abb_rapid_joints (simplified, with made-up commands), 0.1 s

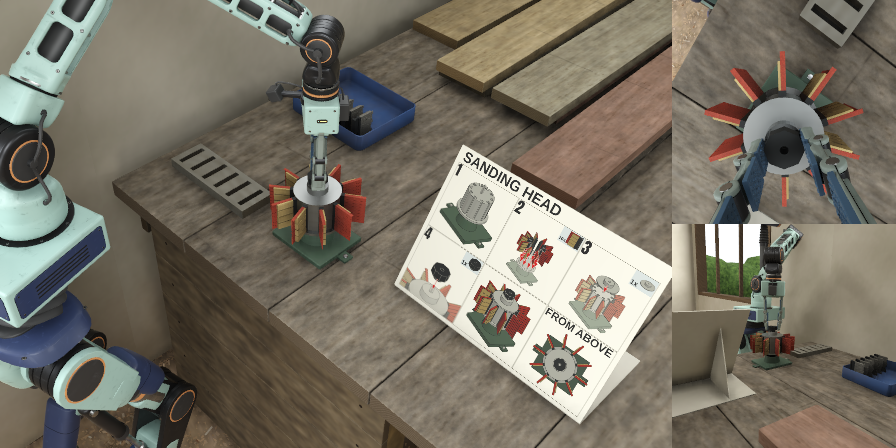R joints 5 43 -54 94 39 64 165, 418 -343 173, 0 2 -100, 82 58 1, 37. Torso joints 364. Base. Camera -578 -928 1105, 65 35 -68, 50 -87 3
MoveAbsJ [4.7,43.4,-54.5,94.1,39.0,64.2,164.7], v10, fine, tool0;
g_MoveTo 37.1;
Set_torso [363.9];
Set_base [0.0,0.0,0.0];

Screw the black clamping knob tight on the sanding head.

MoveAbsJ [4.6,43.5,-54.7,94.1,39.2,64.3,166.0], v10, fine, tool0;
g_MoveTo 60.4;
